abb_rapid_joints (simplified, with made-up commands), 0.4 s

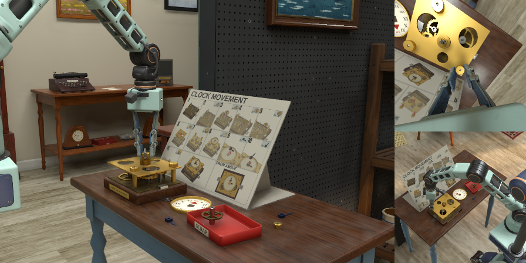R joints -36 43 -13 89 13 48 149, 525 259 101, 1 2 -100, -75 66 1, 24. Torso joints 331. Base. Camera -32 -847 395, 55 81 -19, 83 -56 1
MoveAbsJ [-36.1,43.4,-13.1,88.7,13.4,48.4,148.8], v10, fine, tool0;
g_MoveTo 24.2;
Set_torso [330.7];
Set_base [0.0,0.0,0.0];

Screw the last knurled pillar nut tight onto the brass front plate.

g_MoveTo 39.2;
Set_base [-0.1,0.0,0.0];
